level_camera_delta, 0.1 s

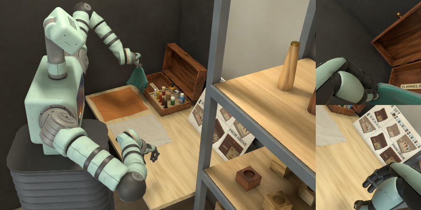R -35 1076 1081, 0 100 1, 80 0 60, 26, tips 13 20 104, 18 59 105, 3 59 105. L -100 982 1715, 11 94 32, -31 34 -89, 0, tips 11 -30 105, 18 -40 105, 4 -41 105. Base. Camera 1218, 0 59 81, 100 0 0

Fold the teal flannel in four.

R500500500500500500499t500500500i500500500m500500500 L498500502500499500500t505469486i498517492m500508495 B500500500
